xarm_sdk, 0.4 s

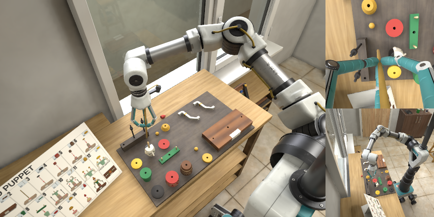R 570 40 182, 1 0 -100, -78 62 -1, 3, tips 0 -9 199, 7 4 200, -7 3 199. Base. Camera 67 329 950, 51 -40 -76, -68 -73 -7
arm.set_servo_cartesian([569.6, 39.9, 181.7, -179.6, 0.6, -128.5])
arm.set_gripper_position(17)
arm.move_thumb(0.0, -8.5, 198.7)
arm.move_index(7.3, 4.0, 199.7)
arm.move_middle(-6.6, 3.4, 199.3)
base.move(0.0, 0.0, 0.0)

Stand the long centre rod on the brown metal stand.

arm.set_servo_cartesian([489.3, -78.0, 182.0, -179.8, -0.1, -141.6])
arm.set_gripper_position(0)
arm.move_thumb(0.0, -0.1, 195.9)
arm.move_index(-5.2, -3.4, 193.8)
arm.move_middle(5.5, -3.5, 194.2)
base.move(-0.1, 0.2, 0.0)
